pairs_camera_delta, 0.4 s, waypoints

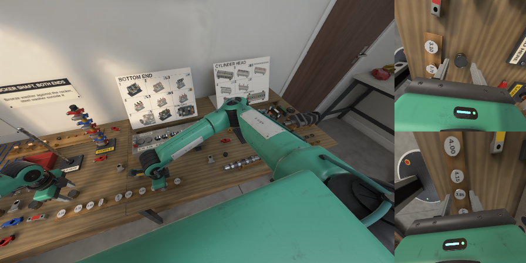R -164 246 626, -1 66 75, -30 -72 62, 45. L -582 276 597, 0 66 76, -30 -72 63, 54. Base. Camera 1479, 0 -66 -76

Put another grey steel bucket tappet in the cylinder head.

R: position x=+0 y=+0 z=+0 | L: position x=+0 y=+9 z=+12 | base forward=+0 left=+0 turn_left=+0.0
